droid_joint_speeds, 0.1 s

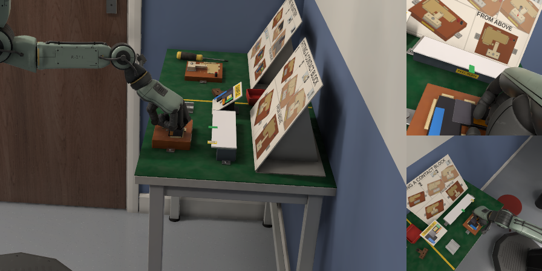R joints 7 -12 102 -12 -53 37, 505 -61 33, 11 14 -98, 80 -60 0, 6, tips 22 39 128, 24 74 130, 8 53 89, -13 48 80. Torso joints 787. Base. Camera 30 -1814 861, 29 86 -42, 96 -29 5

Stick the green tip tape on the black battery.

[-0.03, -0.03, 0.03, -0.02, 0.00, 0.04, 0.95, 0.000, 0.000, 0.000, 0.000, 0.000, 0.000, 0.000, 0.000, 0.000, 0.000, 0.000, 0.000, 0.000, 0.000, 0.000, 0.00]
